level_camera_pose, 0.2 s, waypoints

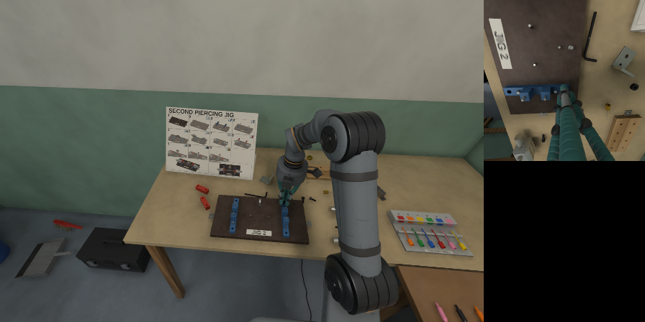R 167 660 519, -1 100 0, -62 0 78, 11. Base. Camera 711, 0 66 75, 100 0 0
R542665380499600500438500578011 B500500500

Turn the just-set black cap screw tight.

R542665380500600500479500598000
